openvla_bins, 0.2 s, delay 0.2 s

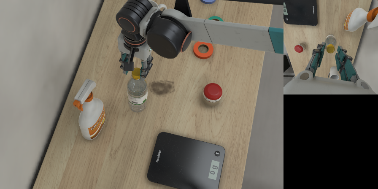R -15 -77 1365, 0 46 89, -90 -38 20, 42. Camera 1417, 0 -46 -89

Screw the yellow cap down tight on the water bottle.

128 128 128 128 128 128 34
